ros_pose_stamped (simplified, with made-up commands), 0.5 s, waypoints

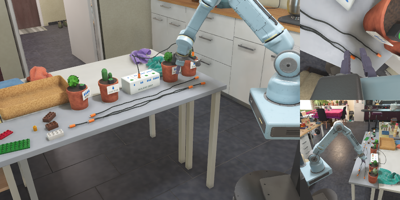R 526 -272 865, 21 -23 -95, -8 -97 22, 22. Base. Camera 537 1239 1484, 8 -88 -46, -100 -7 -4
pose: {position: {x: 0.5261, y: -0.2719, z: 0.8646}, orientation: {x: 0.987, y: -0.029, z: 0.109, w: 0.114}}
gripper: {position: 0.0223}
base: {forward: 0.0000, left: 0.0000, turn_left: 0.000}

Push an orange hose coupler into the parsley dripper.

pose: {position: {x: 0.4348, y: -0.3042, z: 0.8569}, orientation: {x: 0.982, y: 0.107, z: -0.143, w: 0.061}}
base: {forward: 0.0000, left: -0.0001, turn_left: 0.000}
